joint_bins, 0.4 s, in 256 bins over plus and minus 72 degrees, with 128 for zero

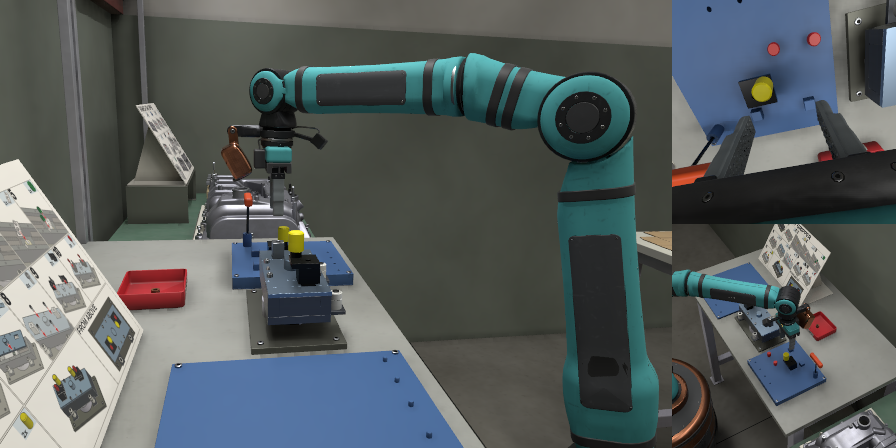R joints 26 5 87 0 88 -42, 642 -286 1025, 0 1 -100, -26 96 1, 62. Camera 450 753 1241, 7 -97 -23, -100 -8 3

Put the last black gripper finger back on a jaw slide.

130 130 129 128 125 126 145
